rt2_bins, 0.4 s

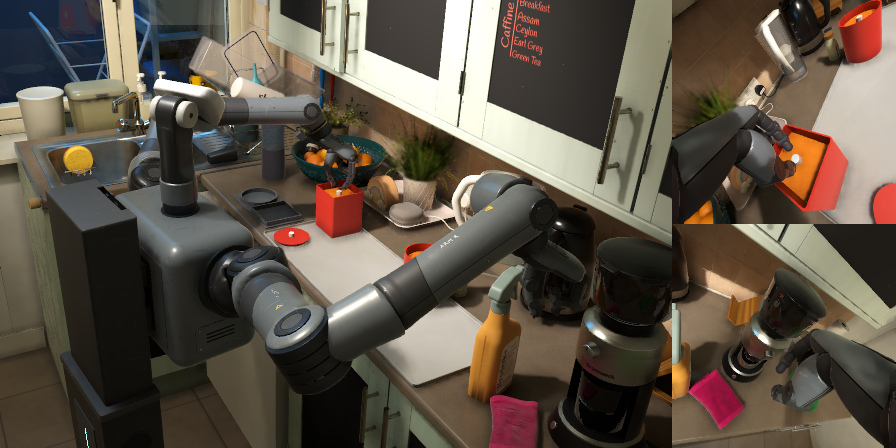R 402 -551 1215, 0 0 -100, 82 -57 0, 8, tips 17 29 123, 25 63 125, 6 44 75, -13 41 66. L 661 310 1050, 0 0 -100, -73 68 0, 6, tips 16 -30 123, 25 -60 125, 6 -45 63, -14 -43 56. Base. Camera -444 -1088 1826, 55 70 -45, 80 -60 4

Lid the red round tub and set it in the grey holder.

0 128 128 128 128 128 128 235 128 128 128 128 128 128 128 128 128 128 128 128 99 132 143 128 128 152 234 129 127 128 128 127 128 128 129 136 128 130 135 128 128 128
